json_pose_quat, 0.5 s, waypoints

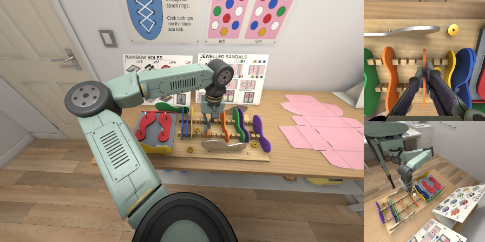R 625 -94 86, 0 0 -100, 1 100 0, 6. Base. Head 3 45. Camera 237 4 496, 71 4 -71, 5 -100 0
{"arm": {"position": [0.625, -0.094, 0.086], "rotation": [0.000, 0.004, 1.000, -0.001], "gripper": 0.006}, "base": [0.000, 0.000, 0.000], "head": [0.051, 0.785]}

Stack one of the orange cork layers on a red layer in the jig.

{"arm": {"position": [0.625, -0.093, 0.179], "rotation": [0.000, 0.000, 1.000, -0.001], "gripper": 0.000}}
